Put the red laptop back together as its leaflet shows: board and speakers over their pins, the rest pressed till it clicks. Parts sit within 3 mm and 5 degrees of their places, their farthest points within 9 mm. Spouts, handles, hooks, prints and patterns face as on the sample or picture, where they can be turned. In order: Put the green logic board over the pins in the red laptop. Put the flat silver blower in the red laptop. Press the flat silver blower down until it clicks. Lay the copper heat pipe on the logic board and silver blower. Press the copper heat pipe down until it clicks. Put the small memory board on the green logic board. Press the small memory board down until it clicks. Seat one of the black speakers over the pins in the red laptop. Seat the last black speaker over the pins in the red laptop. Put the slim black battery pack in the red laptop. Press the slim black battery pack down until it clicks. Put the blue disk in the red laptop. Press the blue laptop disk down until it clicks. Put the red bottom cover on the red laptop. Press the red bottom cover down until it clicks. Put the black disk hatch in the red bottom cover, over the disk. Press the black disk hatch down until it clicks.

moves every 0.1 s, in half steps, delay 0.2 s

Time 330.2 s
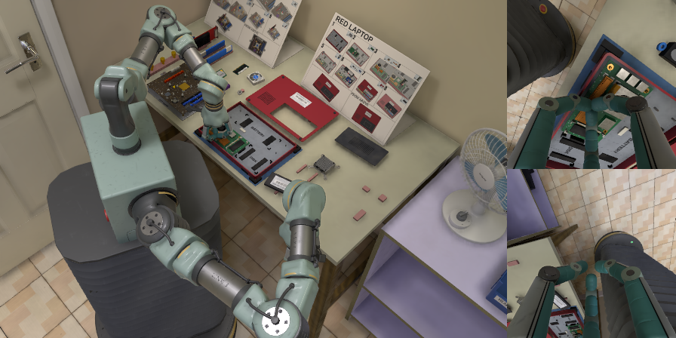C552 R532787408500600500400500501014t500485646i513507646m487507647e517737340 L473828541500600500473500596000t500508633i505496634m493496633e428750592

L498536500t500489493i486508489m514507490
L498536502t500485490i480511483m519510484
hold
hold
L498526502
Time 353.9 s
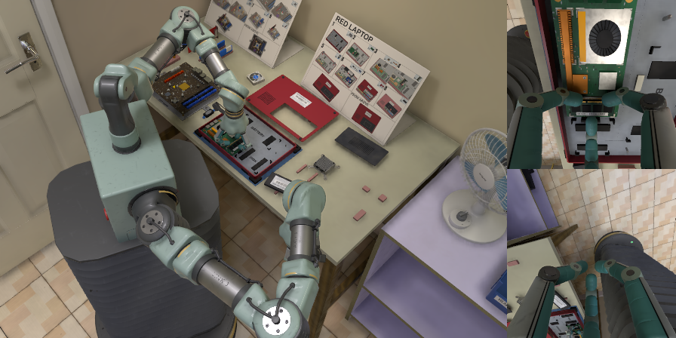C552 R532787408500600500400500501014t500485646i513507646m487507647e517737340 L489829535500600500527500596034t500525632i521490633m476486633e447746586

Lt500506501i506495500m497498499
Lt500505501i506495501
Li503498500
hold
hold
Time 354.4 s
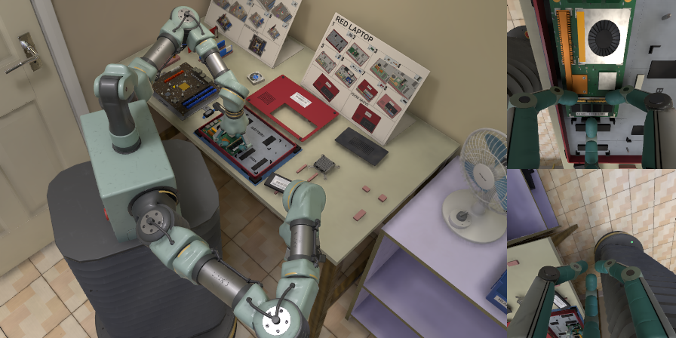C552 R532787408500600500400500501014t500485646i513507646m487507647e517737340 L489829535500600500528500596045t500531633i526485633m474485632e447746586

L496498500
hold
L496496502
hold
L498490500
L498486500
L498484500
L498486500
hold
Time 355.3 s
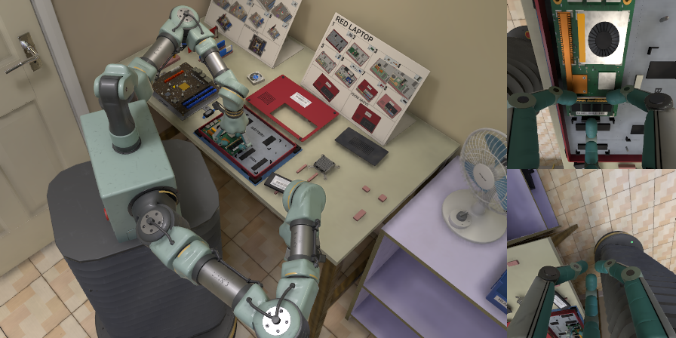C552 R532787408500600500400500501014t500485646i513507646m487507647e517737340 L489829535500600500528500596046t500531633i527484632m473484632e447745586

hold
hold
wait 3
L498498498t500493499i493504500m507504500
L500498496t500489499i490506500m510506500
L504498494t500489500i490506500m510506500
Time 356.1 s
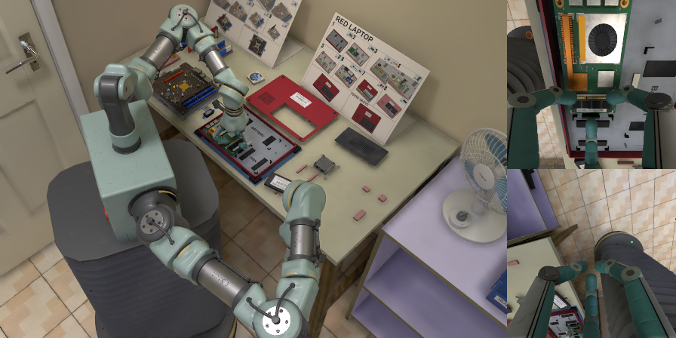C552 R532787408500600500400500501014t500485646i513507646m487507647e517737340 L489827535500600500528500596046t500531633i527485632m473485632e447744586

L507498491t500490500i490506500m510506500
L507498491t500492500i496502500m504502500
L506498494t500499500i496502500m504502500
Lt500498500
Lt500501499i497502498m503502498
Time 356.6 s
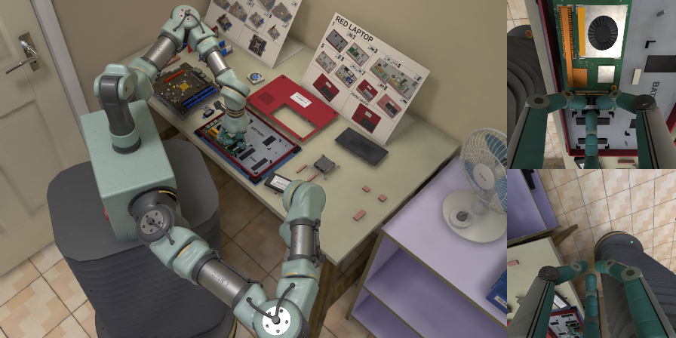C552 R532787408500600500400500501014t500485646i513507646m487507647e517737340 L490827534500600500528500596016t500515632i514492633m486492633e448745585

Lt500496498i493504496m506504496
Lt500499500i499501500m501501500
Lt500497499i497502499m503502499
Lt500500501i503498502m497498502
L498502500t500502501i504497502m496497502
L498508500
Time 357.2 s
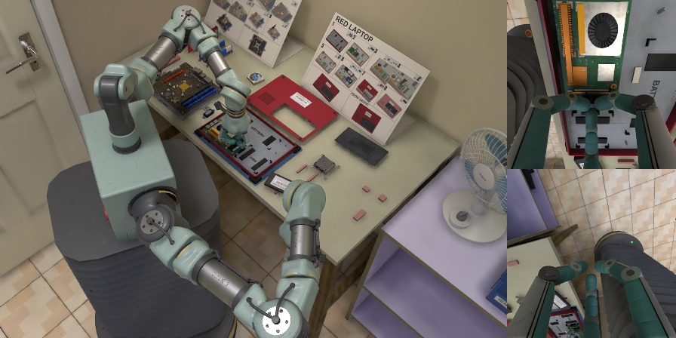C552 R532787408500600500400500501014t500485646i513507646m487507647e517737340 L491827533500600500528500596007t500513631i509495631m491495631e449745585

L498516500
L498522500
L498526500i501500500
L498528500
L498532500t500501501m499500501
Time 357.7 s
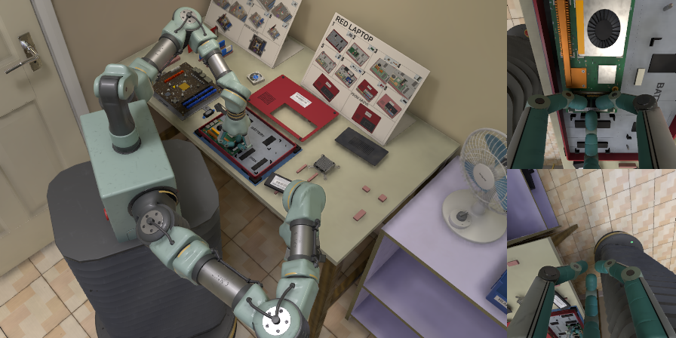C552 R532787408500600500400500501014t500485646i513507646m487507647e517737340 L491829533500600500528500596015t500515632i513492632m487492632e449746585

L496532500
L496532502t500500501i499500501m500501501
Lt500498500i496502499m504502499
L496522502t500495499i493504497m507504497
L494510502t500493498i490505496m510506495e504498498
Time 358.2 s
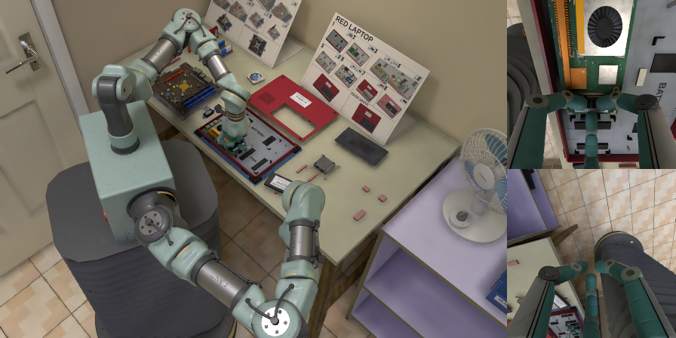C552 R532787407500600500400500501014t500485646i513507646m487507647e517737340 L491830533501600500527500596015t500516630i513493629m487492630e450747585

L492494503
L492480501t500498501i497502499m504503499
L492474501t500500503i499500501m502501501
Lt500507505i507495505m493496505
Lm493496505
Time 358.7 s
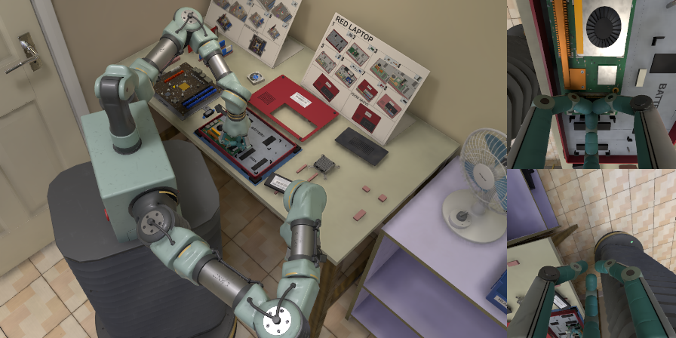C552 R532787408500600500400500501014t500485646i513507646m487507647e517737340 L491830533500600500528500596001t500509628i507497627m493496627e450746585

hold
L500496500i502498502
hold
Lt500504500i504497501m496498500
L498492500t500506500i505497500m495497500
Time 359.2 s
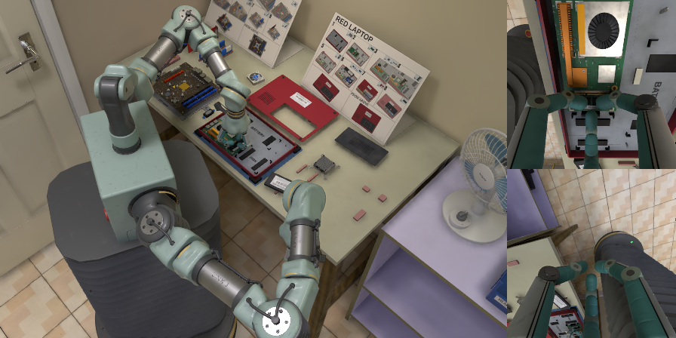C552 R532787408500600500400500501014t500485646i513507646m487507647e517737340 L490828533500600500528500596016t500516632i514492632m486492633e449745585

L494484504
L475472522500502500500
L451466547500506498500
L419468582500518498500
L395478607498530498500
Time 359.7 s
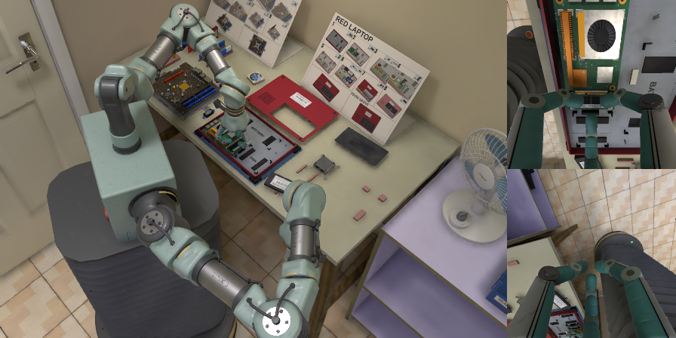C552 R532787408500600500400500501014t500485646i513507646m487507647e517737340 L489825535500600500528500596027t500522632i518489633m481489633e448743585

L380486622498540498500
L374494627496544498500
L372496629498546498500
L374500627496546498500
L372500627498546500500
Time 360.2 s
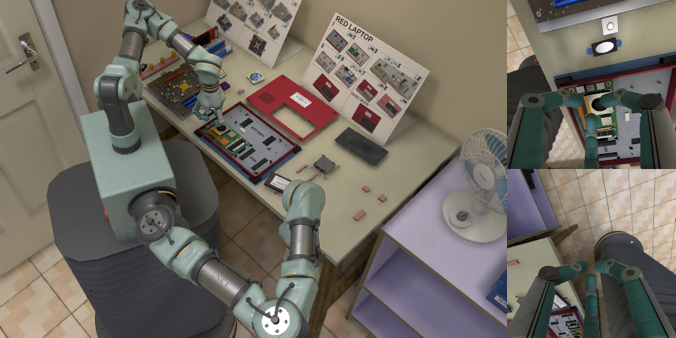C552 R532787408500600500400500501014t500485646i513507646m487507647e517737340 L467821558502600498549501587027t500522632i519489633m481489633e412744593

L372500629498546500500
L373498631498548500500
L373498631498548500500
L373498631498548500500
L373496631498548502500
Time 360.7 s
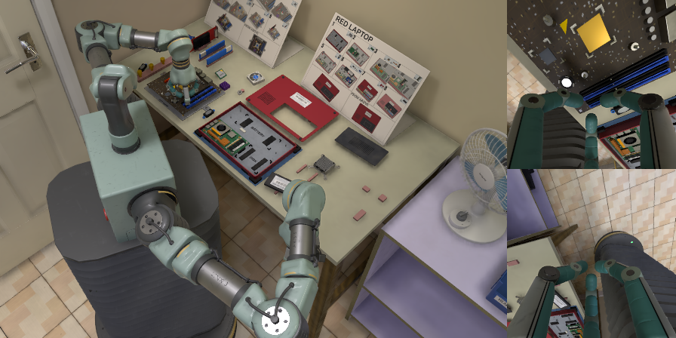C552 R532787408500600500400500501014t500485646i513507646m487507647e517737340 L442822584502600494575502566027t500522632i519489633m481489633e373759585

L373496631498548502500
L373496631498548502500
L375496631498546502500e490480495
L380496626498544502500e507480508
L393496611498536502500e515484511
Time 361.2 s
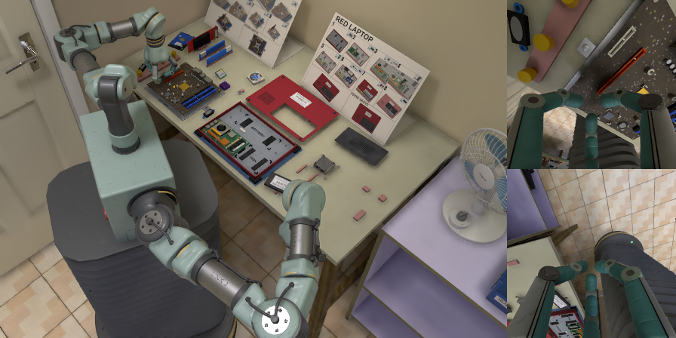C552 R532787408500600500400500501014t500485646i513507646m487507647e517737340 L415822611500600491593504537027t500522632i519489633m481489633e358760577

L412496592500528502500
L438494564
L465494538
L483496517
hold
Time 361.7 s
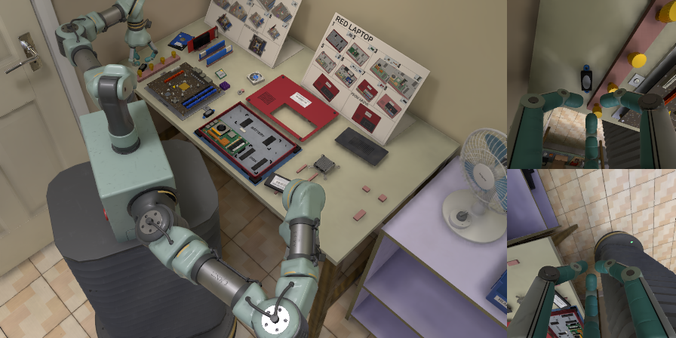C552 R532787408500600500400500501014t500485646i513507646m487507647e517737340 L396822631497599490598505517027t500522632i519489633m481489633e360757578

hold
hold
hold
hold
L500496498
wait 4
L500496496
hold
hold
hold
